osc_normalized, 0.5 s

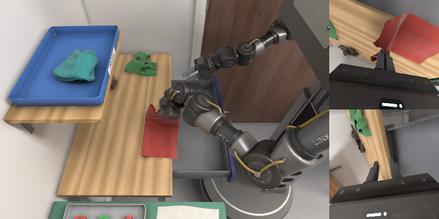R 404 -258 817, 82 0 -57, -57 0 -82, 30. L 520 -15 856, 47 -25 -85, 0 96 -28, 3. Base. Camera 477 516 1557, 3 -61 -79, -100 -2 -2

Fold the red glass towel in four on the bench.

[0.000, 0.000, 0.000, 0.000, 0.000, 0.000, 0.46, 0.001, 0.079, 0.040, -0.061, -0.007, -0.001, 0.97, 0.000, 0.000, 0.000]
